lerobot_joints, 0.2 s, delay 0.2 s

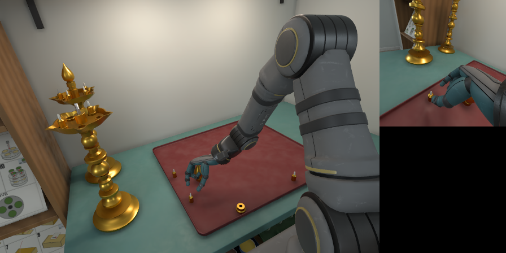R joints 27 30 13 122 71 45 -91, 428 65 917, -25 52 -82, 90 44 0, 17, tips 12 19 105, 12 60 105, 5 36 62. Torso joints 587. Base. Camera -21 240 1378, 82 -33 -47, -42 -90 -10
{"j1.pos": 27.4, "j2.pos": 30.0, "j3.pos": 13.1, "j4.pos": 122.1, "j5.pos": 71.4, "j6.pos": 44.5, "j7.pos": -91.0, "grip.pos": 21, "thumb_x.pos": 12.5, "thumb_y.pos": 19.1, "thumb_z.pos": 104.7, "index_x.pos": 12.5, "index_y.pos": 60.2, "index_z.pos": 105.3, "middle_x.pos": 5.1, "middle_y.pos": 36.3, "middle_z.pos": 62.3, "t1.pos": 587.4, "forward.pos": 0.0, "left.pos": 0.0, "turn_left.pos": 0.0}

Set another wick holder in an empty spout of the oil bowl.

{"j1.pos": 26.9, "j2.pos": 35.3, "j3.pos": 15.0, "j4.pos": 122.9, "j5.pos": 76.7, "j6.pos": 40.3, "j7.pos": -97.9, "grip.pos": 20, "thumb_x.pos": 12.4, "thumb_y.pos": 19.2, "thumb_z.pos": 104.7, "index_x.pos": 12.5, "index_y.pos": 60.6, "index_z.pos": 105.2, "middle_x.pos": 5.0, "middle_y.pos": 36.4, "middle_z.pos": 61.9, "t1.pos": 587.4, "forward.pos": 0.0, "left.pos": 0.3, "turn_left.pos": 0.0}
